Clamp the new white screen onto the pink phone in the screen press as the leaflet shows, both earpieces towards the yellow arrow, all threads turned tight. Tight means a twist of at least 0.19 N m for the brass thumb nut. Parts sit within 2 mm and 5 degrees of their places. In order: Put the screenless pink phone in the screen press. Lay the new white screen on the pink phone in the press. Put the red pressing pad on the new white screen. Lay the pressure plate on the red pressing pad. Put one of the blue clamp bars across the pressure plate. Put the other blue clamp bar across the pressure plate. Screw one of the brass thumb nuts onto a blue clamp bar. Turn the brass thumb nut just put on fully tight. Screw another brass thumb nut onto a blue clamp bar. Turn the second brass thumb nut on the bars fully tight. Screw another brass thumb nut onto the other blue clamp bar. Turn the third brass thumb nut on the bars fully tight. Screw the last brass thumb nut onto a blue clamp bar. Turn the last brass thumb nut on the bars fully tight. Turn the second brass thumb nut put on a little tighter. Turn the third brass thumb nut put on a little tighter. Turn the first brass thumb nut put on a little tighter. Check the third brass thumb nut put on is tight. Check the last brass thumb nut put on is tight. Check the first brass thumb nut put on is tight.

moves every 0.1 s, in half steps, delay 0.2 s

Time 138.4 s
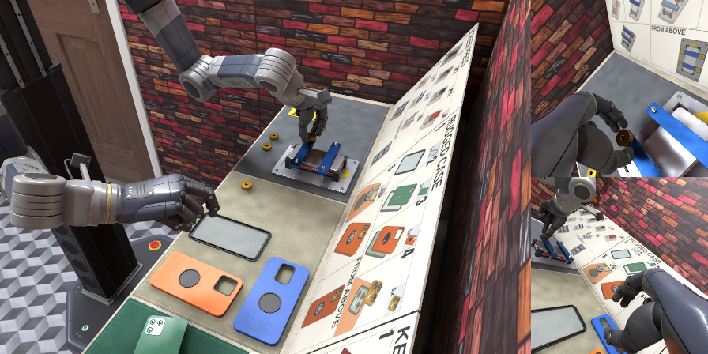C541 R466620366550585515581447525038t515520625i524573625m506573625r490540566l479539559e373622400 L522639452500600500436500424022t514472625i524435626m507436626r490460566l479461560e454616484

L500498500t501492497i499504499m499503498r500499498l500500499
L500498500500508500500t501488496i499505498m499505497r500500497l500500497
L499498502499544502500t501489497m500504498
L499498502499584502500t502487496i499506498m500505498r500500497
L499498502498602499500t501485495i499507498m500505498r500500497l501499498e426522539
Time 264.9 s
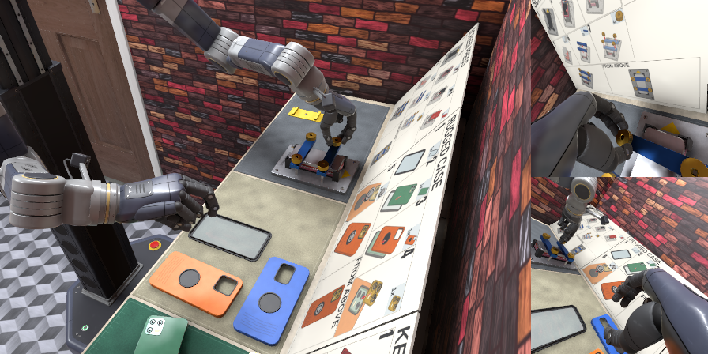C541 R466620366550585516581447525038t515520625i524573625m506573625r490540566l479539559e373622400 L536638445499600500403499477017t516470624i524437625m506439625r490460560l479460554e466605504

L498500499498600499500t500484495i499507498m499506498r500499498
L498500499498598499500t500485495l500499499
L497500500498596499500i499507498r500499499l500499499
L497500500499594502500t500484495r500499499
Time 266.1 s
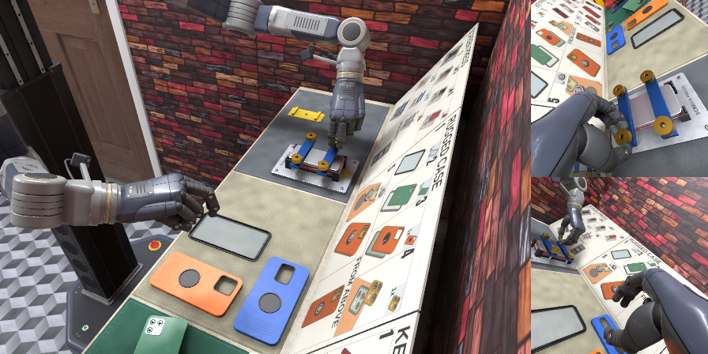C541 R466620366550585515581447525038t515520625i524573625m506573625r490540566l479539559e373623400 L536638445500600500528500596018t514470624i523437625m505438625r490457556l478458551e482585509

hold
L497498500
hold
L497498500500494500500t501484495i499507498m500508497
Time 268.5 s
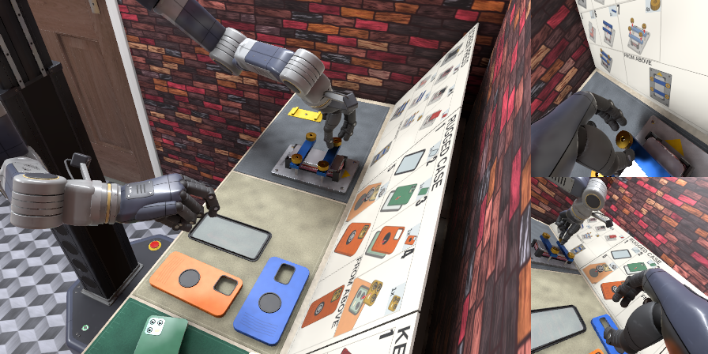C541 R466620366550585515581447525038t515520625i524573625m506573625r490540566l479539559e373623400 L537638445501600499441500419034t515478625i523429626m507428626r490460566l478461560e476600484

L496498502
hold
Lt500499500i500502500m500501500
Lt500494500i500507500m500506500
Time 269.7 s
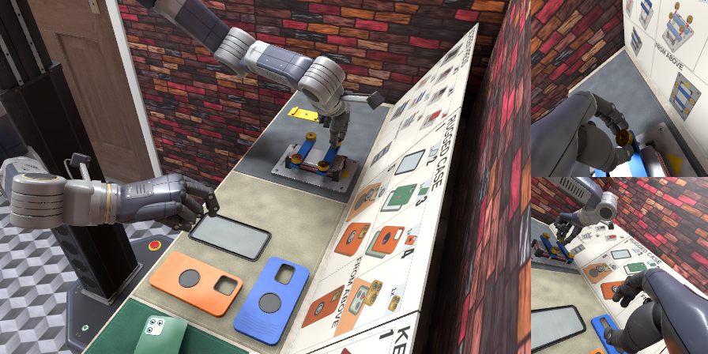C541 R466620366550585515581447525038t515520625i524573625m506573625r490540566l479539559e373623400 L536638445500600500462500408020t515472625i524437625m506437625r490460566l479461559e478598481

L500498503500564500500t501479493i498512496m500508497r500500497
L499498504500588500500m500509497l500500498
L499498504500596500500i498511497m500508497r500500497l500500498e468520585
L499498502500598500500t502480493i498510497l500500498
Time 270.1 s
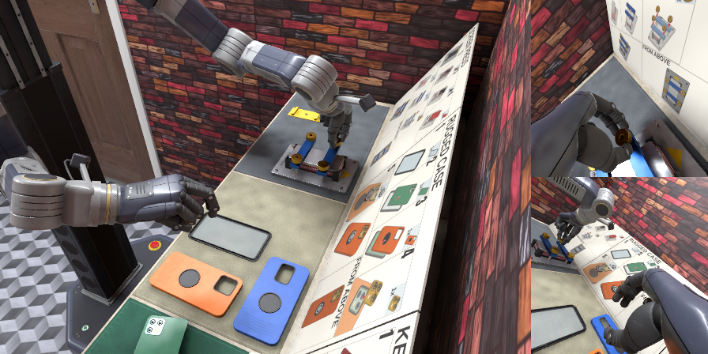C541 R466620366550585516581447525038t515520625i524573625m506573625r490540566l479539559e373623400 L536638445500600500435500424018t515470624i524438625m506438624r490460562l479461556e474602490

L499498502500598500500e461508580
L499498502498598499500t501482494i498509497m500506498r500499498l500499498
L499498502498598499500t501483495m500505498r500499498e472490571
L499498502500596500500t501484495
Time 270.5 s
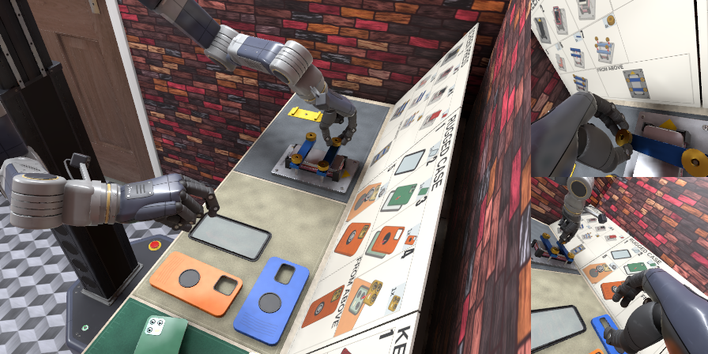C541 R466620366550585515581447525038t515520625i524573625m506573625r490540566l479539559e373622400 L536638445499600501401499487018t516470624i524438625m506438624r490460559l479461553e466604507

L499498502500596500500r500499499l500499499
L497498500497596500500
L499498502497594500500t500484495r499499499l500499499
L499498502499592502500r499499499l500499499
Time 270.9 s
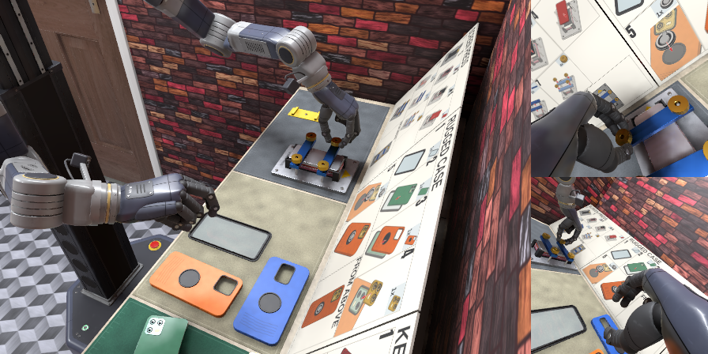C541 R466620366550585515581447525038t515520625i524573625m506573625r490540566l479539559e373622400 L536639445500600501418499557018t516470624i524437625m506437625r490459557l478459552e465598519

L499498502500592500500
L499498502499594502500
L499498502499596502500t501484495i499511497m500507498r500498499
L497498500499598502500e565452438
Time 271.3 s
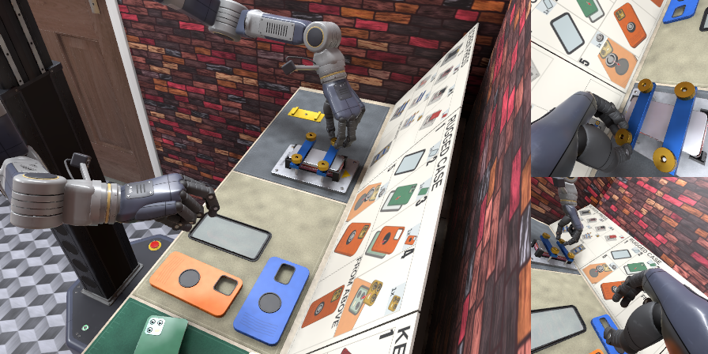C541 R466620366550585515581447525038t515520625i524573625m506573625r490540566l479539559e373622400 L536639445500600501473499596018t515470624i524437625m506437625r490458556l478458551e474590518

L497498500500598500500
L497496500500578500500
L497496500499540502500
Lt502485496i498509497m500506498
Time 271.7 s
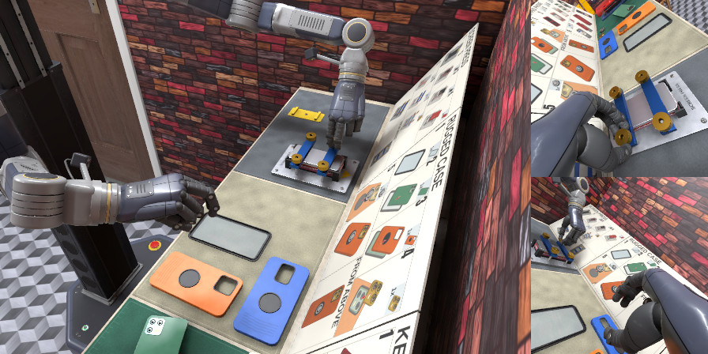C541 R466620366550585515581447525038t515520625i524573625m506573625r490540566l479539559e373622400 L536639445500600501543499590018t514470624i525438626m506437625r490457556l478458551e486581503

hold
L497498500501500498500t502486496
L497498500501482498500t501492498i499505499m500503499
L497498500501444498500t500499500i500501500m500501500e468526556
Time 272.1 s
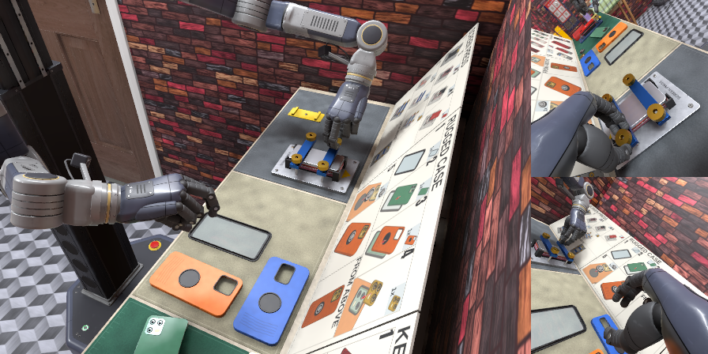C541 R466620367550585515581447525038t515520625i524573625m506573625r490540566l479539559e373622400 L536638445499600500552501585018t514470624i524438626m506437625r490457556l478458551e487580502

L499498502500414500500t500501500i500498500m500499500
L499498502500404500500t501503500i500497500m500497500
L499500502500404500500t501504500i500496500m500497500e440536558
L498498499498406499500t501507500i500492500m500494500r500501502l500501501
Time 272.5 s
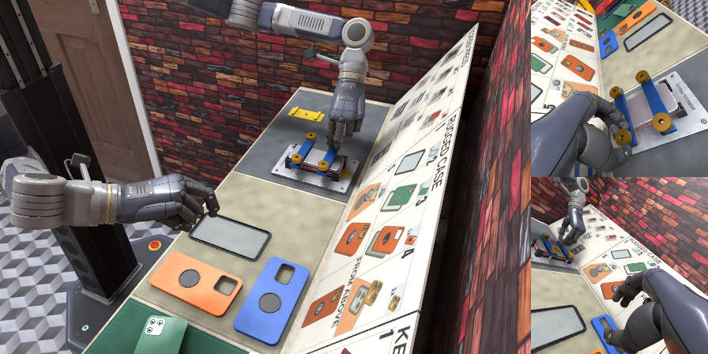C541 R466620367550585515581447525038t515520625i524573625m506573625r490540566l479539559e373623400 L536638445499600501509499600021t514472624i525436626m506435626r490457556l478458551e477588515

L498498499498410499500t500504500i499492499m500494499r500502504l500502504
L497498498500412500500t500503500i499495499m500496499r500504505l501503504
L497498498500412500500i499499500r500502506l501501505
L497498498501408498500i500501500r500501503
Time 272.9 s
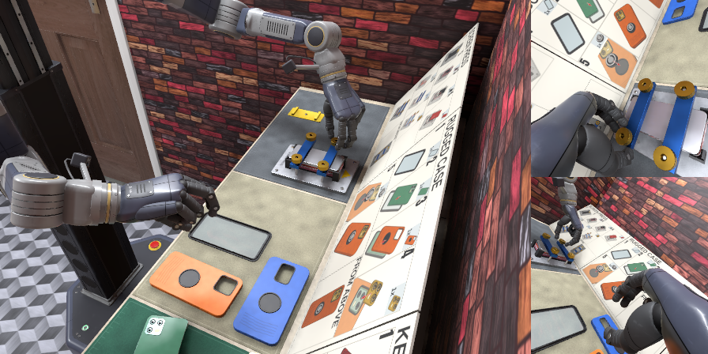C541 R466620367550585515581447525038t515520625i524573625m506573625r490540566l479539559e373622400 L536639446499600500443499582034t514477624i524428625m506429625r490458558l478460553e467594522

L498500499501404498500r500501503l500500502
L500498500500402500500t501500500r500500502l500500502e507530444
L500498500500402500500r500500502
L497500500502402501500r500500502e533508425
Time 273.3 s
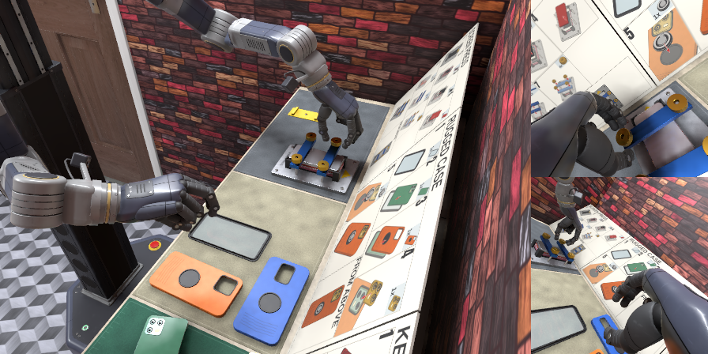C541 R466620367550585515581447525038t515520625i524573625m506573625r490540566l479539559e373622400 L536638445500600499404500526035t514478624i524428625m506428625r490461563l478461557e465602514

L497502500503402502500r500500502l501500501
L499500502504402501500
L496500499502402501500r500499501l500500501e541482414
L496500499502402501500
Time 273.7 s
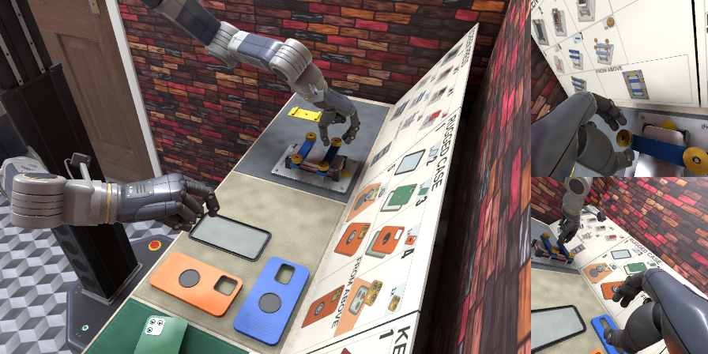C541 R466620366550585515581447525038t515520625i524573625m506573625r490540566l479539559e373623400 L537638445500600499411500455035t515478624i524428625m506428625r490460566l479461558e472602497

L496498499502410501500
L494498498502444501500
hold
hold
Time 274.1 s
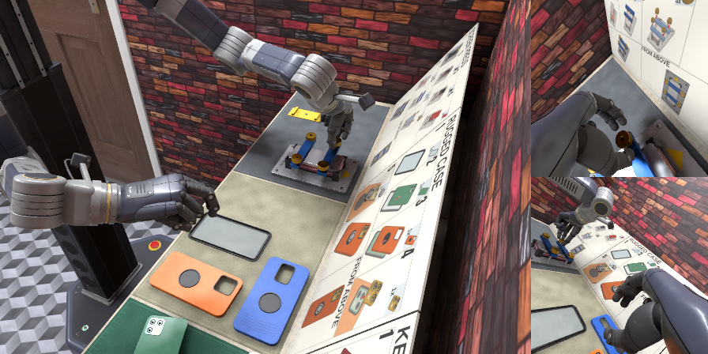C541 R466620366550585515581447525038t515520625i524573625m506573625r490540566l479539559e373623400 L537638445500600500459500409035t515478624i524428625m506428625r490460566l478461559e478598481

hold
L499500502500500500500t500496500i500504500m500503500
Lt500490500i500510500m500510500
Lt500492498i499503499m500503499r500500499l501500500
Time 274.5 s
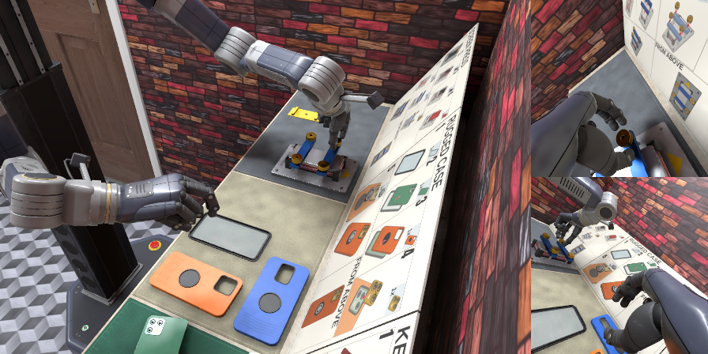C541 R466620367550585515581447525038t515520625i524573625m506573625r490540566l479539559e373623400 L536638445500600500462500408035t515478624i524428625m506428625r490460566l478461559e478598481

Lt500499500i500502500m500501500r500501500
Lt500498499i500501500m500501500r500501500
Lt501485496i499508498m500508498r500500498l500500499
Lt503472490i498515496m499514495r500500497l500500497
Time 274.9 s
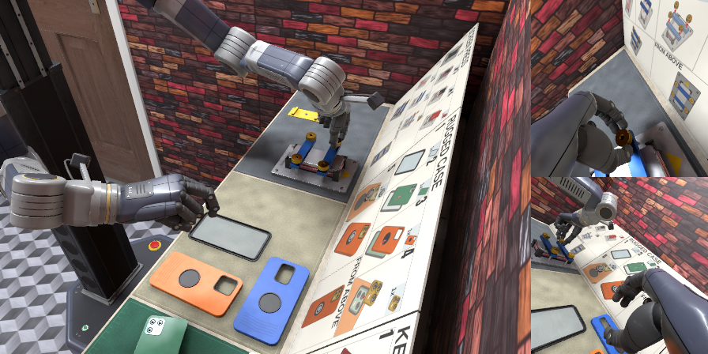C541 R466620366550585515581447525038t515520625i524573625m506573625r490540566l479539559e373623400 L536639445500600500462500408024t515472624i523434625m506433624r490460566l479460559e478598481

Lt504466486i498516494m499515493r500500497
L498498503500506500500i498515495m499513495r500500497
L499498504500540500500t503468487r500500497l501499498e494508537
L500498503500578500500t503470488m500512495l501499498
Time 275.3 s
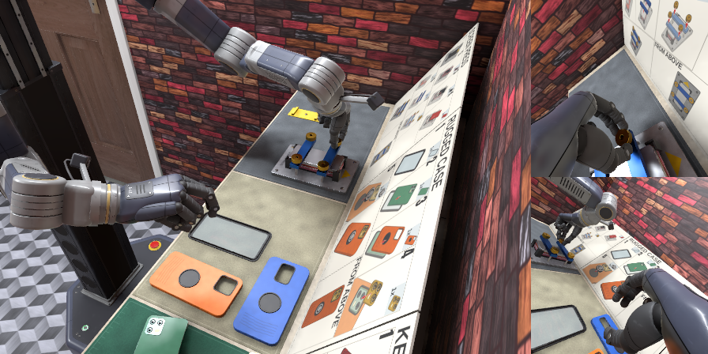C541 R466620366550585515581447525038t515520625i524573625m506573625r490540566l479539559e373623400 L536639445500600500461500408017t516470623i524438624m506438624r490460563l479460557e478598481

L499498504500594500500t502472489i498513496m500510496r500500497l501499498
L499498504500598500500t502475490i498511496m500509496l500500498e465516585
L500498503500598500500t501478492i498510497m500507497r500499497l500500498
L499498502498598499500t501480493i498509497m500506497l500500498e463504581
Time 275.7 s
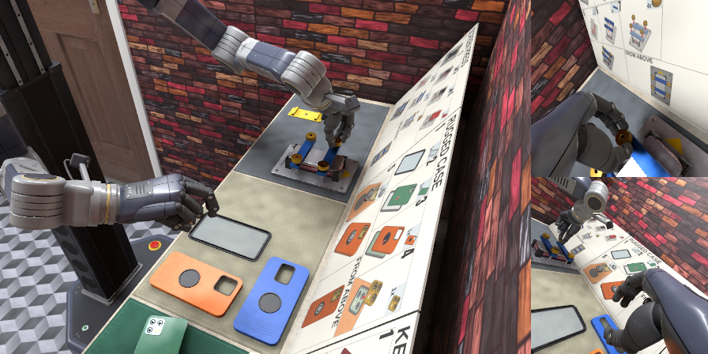C541 R466620366550585516581447525038t515520625i524573625m506573625r490540566l479539559e373623400 L536638445500600500424500435017t516470624i524438625m506438624r490460560l479459555e474602493

L499498502498598499500t501481494i499508498m500506498r500499498l500499498
L499498502498598499500t500483495m500506498e478484570
L499498502498598499500m500506498r500499499
L499498502498598499500
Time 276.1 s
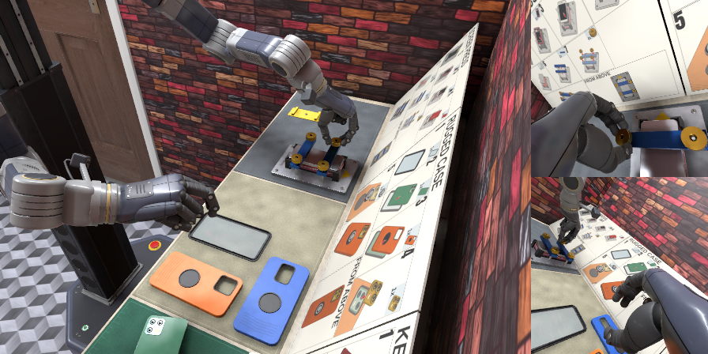C541 R466620366550585516581447525038t515520625i524573625m506573625r490540566l479539559e373623400 L536639445499600500401499512018t516470624i524437625m506437624r490459557l479459552e465601514

L499498502500594500500r499499499
L499500502500590500500t501484495r499499499
L499498502498590499500
L499498502497590500500
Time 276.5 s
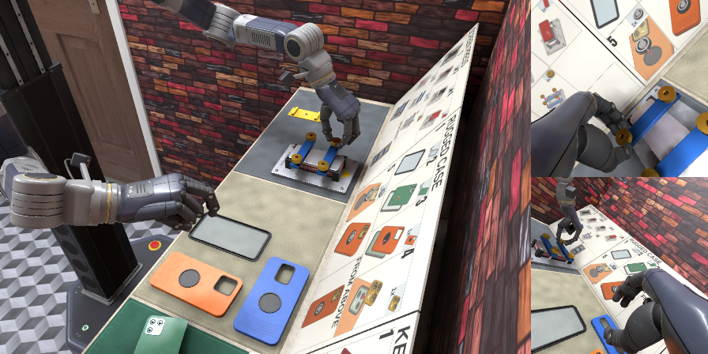C541 R466620367550585515581447525038t515520625i524573625m506573625r490540566l479539559e373623400 L536639445499600501433499574018t515470624i524437625m506437625r490459556l478459551e468593522

L499498502497592500500
L497498500500596500500
L497500500500598500500e564454433
L497498500500596500500
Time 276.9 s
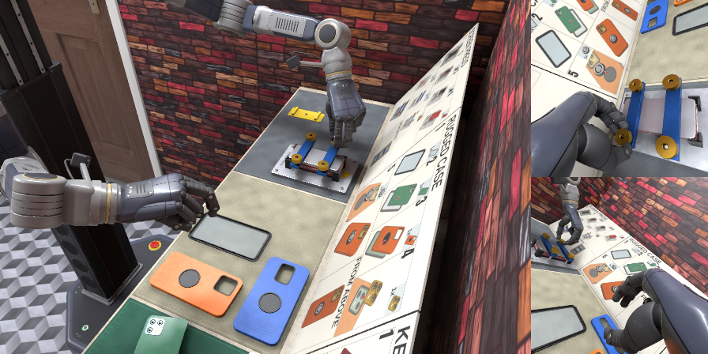C541 R466620366550585515581447525038t515520625i524573625m506573625r490540566l479539559e373623400 L536639445500600500495500600018t515469624i524437625m506437625r490458556l478458551e478587515

L497498500498570499500
L496498499500532500500
L496496499500508500500
L497498500t501483494r500499500
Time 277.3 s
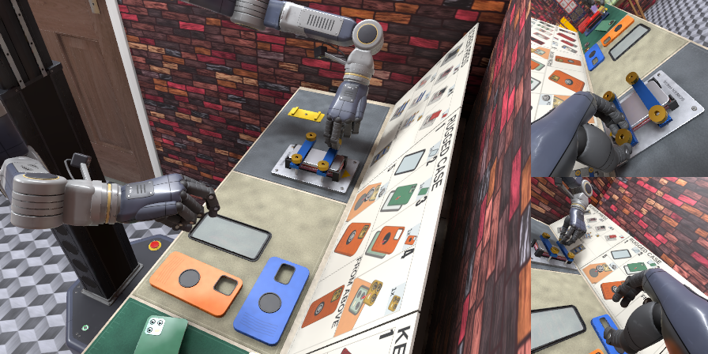C541 R466620366550585515581447525038t515520625i524573625m506573625r490540566l479539559e373622400 L536639445500600500551500586018t515470624i524437625m506437625r490458556l478458551e487580503

hold
Lt502484495
L497498500500474500500t501492498i499504499m500503499
L497498500500436500500t500501500i500499500m500499500r500501500e464528562
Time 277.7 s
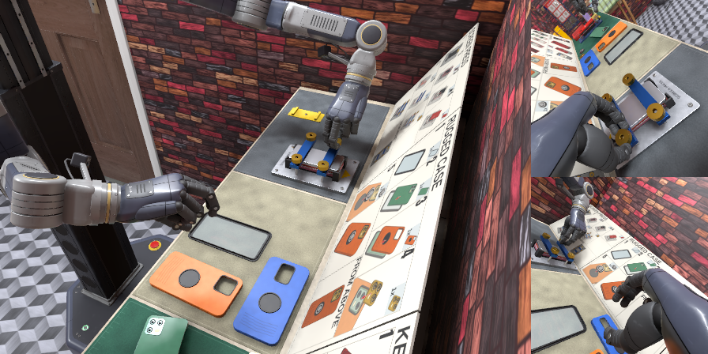C541 R466620367550585515581447525038t515520625i524573625m506573625r490540566l479539559e373622400 L536639445500600500552500585018t515470624i524437625m506437625r490457556l478458551e487579502

L497498500501410498500t500502500i500498500m500498500
L497500500500404500500t501503500i500497500m500497500
L498498499500406500500t501504500i500496500m500497500e445532554
L500498500500408500500t501506500i500493500m500495500r500501502l500501501
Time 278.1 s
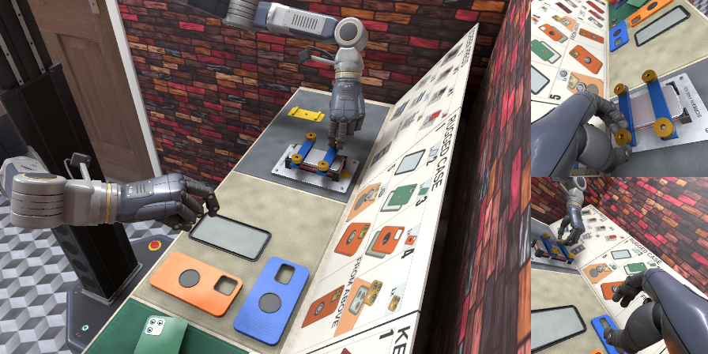C541 R466620367550585515581447525038t515520625i524573625m506573625r490540566l479539559e373623400 L536639445500600500496500600023t514472624i524435625m506434625r490458556l478458551e477587517

L498498499498412499500r500501504l501503503
L497498498498414499500i500497500l500502505
L497498498500414500500r500500506
L498498499500412500500r500500505l500500502
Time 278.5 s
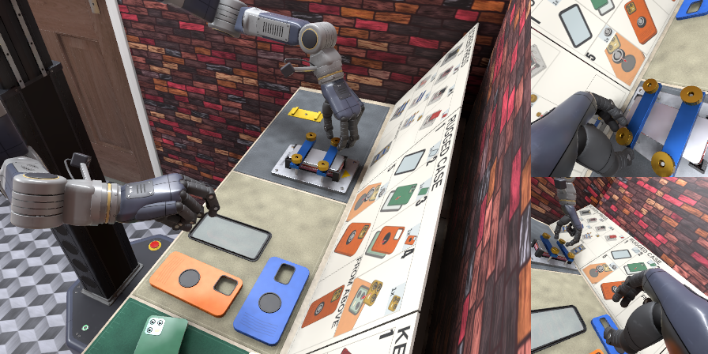C541 R466620367550585515581447525038t515520625i524573625m506573625r490540566l479539559e373623400 L536639445500600500435500576034t515477624i524428625m506429625r490460560l479461554e468593523

L498500499500408500500r500500504l501500502e497532459
L500500500502404501500
L499500502502404501500r500500502
L499500502503402500500l500500502e531512424
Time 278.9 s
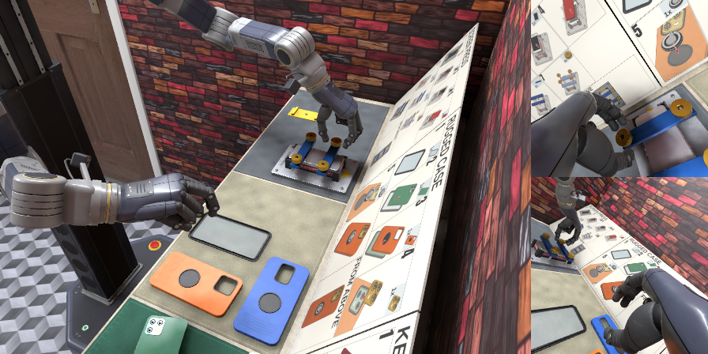C541 R466620367550585515581447525038t515520625i524573625m506573625r490540566l479539559e373622400 L536638445500600499404500526034t515478624i524428625m506429625r490460564l479461557e466598518

L497500500503402500500
L497500500502402501500e542492412
L496500502503402502500
L496498502503402502500
